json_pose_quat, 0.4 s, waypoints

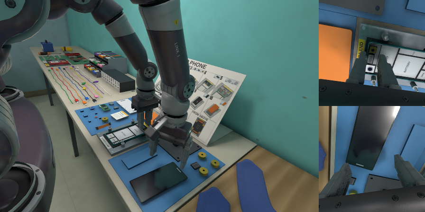R 414 -176 63, 0 0 -100, -41 91 1, 86. L 477 37 38, 0 0 -100, -100 0 0, 25. Base. Camera 137 -439 421, 58 67 -46, 78 -62 8
{"right": {"position": [0.414, -0.176, 0.063], "rotation": [0.001, 0.212, -0.977, -0.003], "gripper": 0.086}, "left": {"position": [0.477, 0.037, 0.038], "rotation": [0.001, 0.707, -0.707, 0.000], "gripper": 0.025}, "base": [0.000, 0.000, 0.000]}

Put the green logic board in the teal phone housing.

{"left": {"position": [0.459, 0.115, 0.058], "gripper": 0.041}}
